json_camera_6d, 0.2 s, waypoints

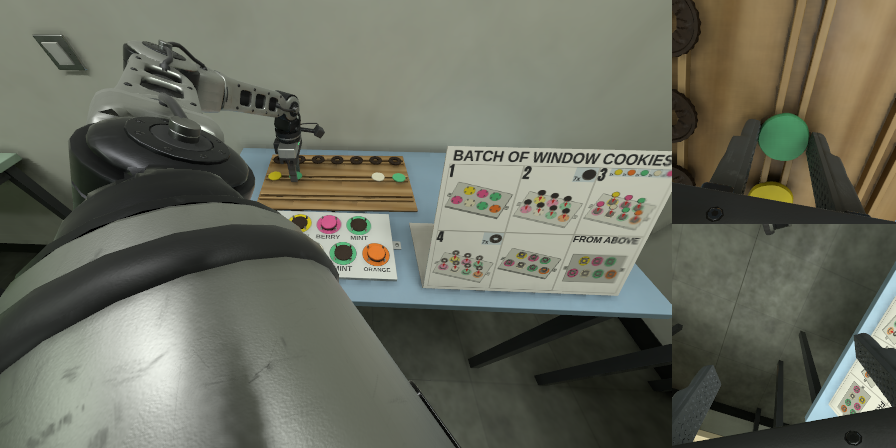R 306 109 36, 0 64 77, -54 -64 54, 110. L -129 -161 748, 0 64 77, -4 76 -64, 39. Base. Head 57 50. Camera 498, 0 -64 -77
{"right": {"position": [0.306, 0.109, 0.036], "rotation": [-0.839, 0.416, -0.350, -0.544, -0.643, 0.540], "gripper": 0.110}, "left": {"position": [-0.129, -0.161, 0.748], "rotation": [0.999, 0.032, -0.028, -0.043, 0.764, -0.643], "gripper": 0.039}, "base": [0.000, 0.000, 0.000], "head": [0.996, 0.872]}

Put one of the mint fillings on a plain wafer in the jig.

{"right": {"position": [0.306, 0.109, 0.036], "rotation": [-0.839, 0.416, -0.350, -0.544, -0.643, 0.540], "gripper": 0.110}, "left": {"position": [-0.121, -0.168, 0.728], "rotation": [0.999, 0.032, -0.028, -0.043, 0.765, -0.643], "gripper": 0.037}, "base": [0.000, 0.000, 0.000], "head": [0.994, 0.872]}
